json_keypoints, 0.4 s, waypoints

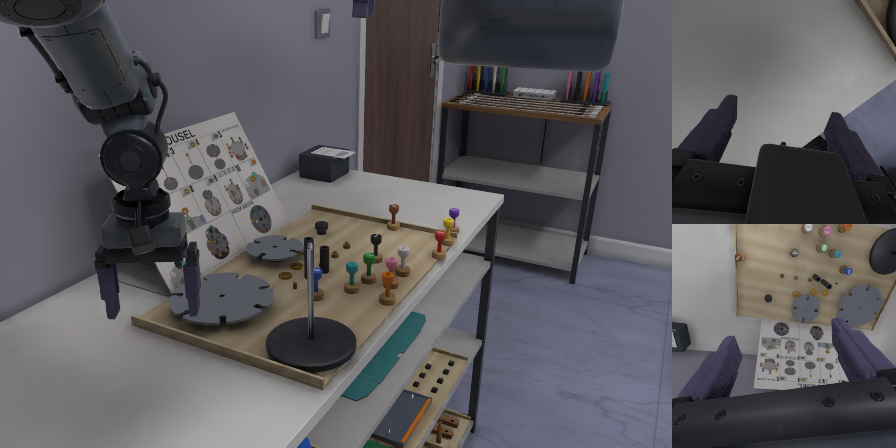R 340 -426 1333, 4 5 -100, -17 98 4, 94. L 426 207 1000, 0 0 -100, -92 -40 0, 94. Base. Camera -46 821 1420, 31 -87 -38, -94 -34 0
{"right": {"points": [335.2, -431.8, 1452.4, 349.8, -482.5, 1330.4, 330.2, -370.3, 1334.7]}, "left": {"points": [425.7, 207.1, 1119.9, 373.3, 184.1, 1000.0, 477.7, 230.0, 999.8]}, "base": [0.0, 0.0, 0.000]}

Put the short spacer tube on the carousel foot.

{"right": {"points": [330.5, -463.8, 1406.6, 376.5, -493.9, 1285.7, 313.7, -399.0, 1291.8]}, "left": {"points": [425.8, 207.0, 1120.0, 373.4, 184.1, 1000.1, 477.8, 230.0, 999.9]}, "base": [-0.2, 0.2, 0.000]}
